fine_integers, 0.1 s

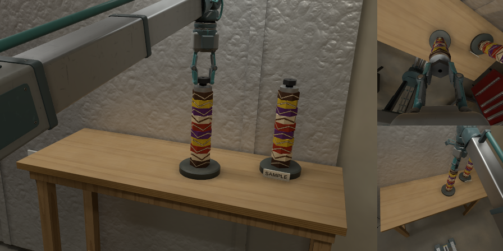R 993 -92 295, 0 0 -100, 49 -87 0, 35. Camera -42 -410 506, 90 31 -31, 34 -94 3
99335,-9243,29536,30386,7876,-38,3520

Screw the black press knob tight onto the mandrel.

99384,-9157,29544,30757,6282,-40,2465
